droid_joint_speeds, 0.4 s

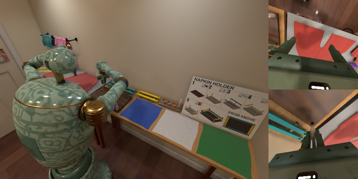R joints 103 -3 -79 71 107 -99 52, 582 121 78, 19 24 -95, -78 62 0, 17. L joints 125 74 -81 118 164 -143 104, 432 356 190, 0 0 -100, 0 100 0, 110. Torso joints 174. Base. Camera -167 -610 687, 73 39 -57, 47 -88 0

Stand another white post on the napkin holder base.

[-0.02, -0.01, -0.01, 0.00, -0.03, 0.02, -0.01, 1.00, 0.00, 0.00, 0.00, 0.00, 0.00, 0.00, 0.00, 0.00, 0.000, 0.000, 0.000, 0.000]
